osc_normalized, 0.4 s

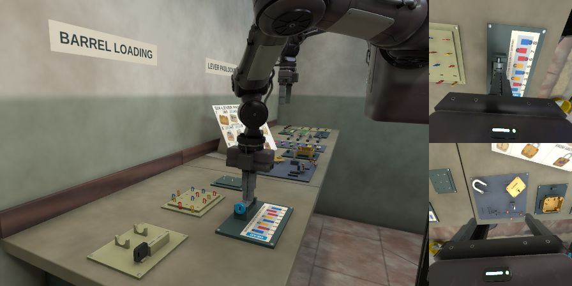R 417 -316 286, 0 0 -100, 0 -100 0, 110. L 388 212 64, 0 0 -100, -100 2 0, 2. Base. Camera 185 856 325, 42 -89 -19, -90 -43 3

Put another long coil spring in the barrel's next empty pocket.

[0.000, 0.000, 0.000, 0.000, 0.000, 0.000, -1.00, 0.004, -0.003, -0.004, 0.002, -0.006, 0.000, 0.76, 0.000, 0.000, 0.000]
